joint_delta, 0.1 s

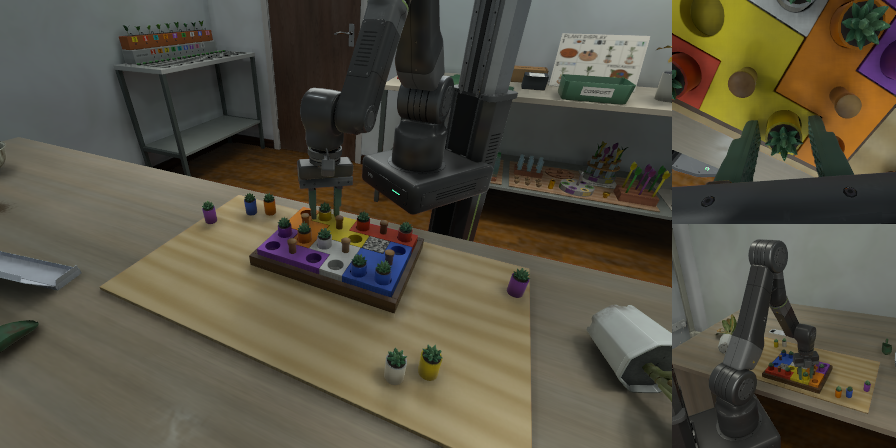R joints -28 38 111 -1 31 -43, 421 119 61, 1 0 -100, 95 -31 1, 41. Torso joints 416. Base. Camera 715 707 454, -40 -74 -54, -88 48 0

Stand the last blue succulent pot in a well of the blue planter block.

R501472495501533498500 B500500500
